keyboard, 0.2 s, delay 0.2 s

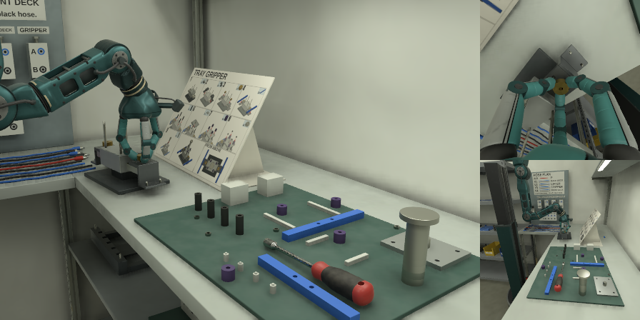R -233 275 1081, 0 100 0, -59 0 -81, 18, tips 0 -17 150, 16 9 152, -14 8 151. Base. Camera 361, 0 26 97, 100 0 0

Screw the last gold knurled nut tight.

> x2 thumb 0 -15 8 index 21 13 14 middle -19 11 13
